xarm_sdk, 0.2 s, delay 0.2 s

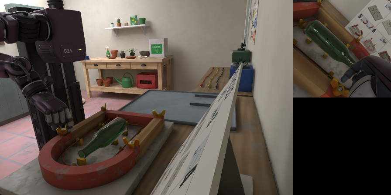R 385 -276 84, 1 0 -100, 99 17 1, 28, tips 13 12 104, 13 70 104, 6 37 59, -8 33 51, -18 34 46. Base. Camera 897 -550 321, -55 78 -29, 83 56 -6
arm.set_servo_cartesian([385.3, -275.6, 83.9, 179.4, -0.1, 99.8])
arm.set_gripper_position(298)
arm.move_thumb(13.1, 12.3, 104.3)
arm.move_index(12.8, 69.6, 104.3)
arm.move_middle(5.7, 36.8, 58.8)
arm.move_ring(-8.1, 33.4, 50.8)
arm.move_little(-18.2, 33.6, 46.0)
base.move(0.0, 0.0, 0.0)

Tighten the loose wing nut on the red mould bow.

arm.set_servo_cartesian([381.4, -279.3, 85.4, 180.1, -0.1, 99.8])
arm.set_gripper_position(303)
arm.move_thumb(13.2, 10.9, 104.2)
arm.move_index(12.8, 67.6, 105.3)
arm.move_middle(4.7, 36.4, 62.1)
arm.move_ring(-8.1, 32.9, 53.8)
arm.move_little(-17.2, 32.5, 49.0)
base.move(-0.1, 0.1, 0.0)
